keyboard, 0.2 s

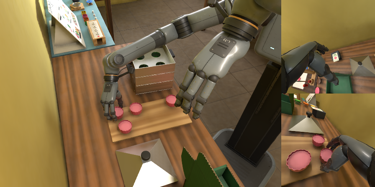R -105 800 654, 21 96 -19, -35 -11 -93, 65, tips 17 6 124, 27 87 125, 6 88 125, -13 40 67. L 132 369 362, 0 100 0, 71 0 70, 96, tips 17 13 122, 29 -106 123, 6 -107 125, -18 -107 121. Base. Camera 840, 0 72 69, 100 0 0

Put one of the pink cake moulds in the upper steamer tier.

R> f1 x10 thumb 0 7 0 index -1 -7 0 middle 0 -8 0
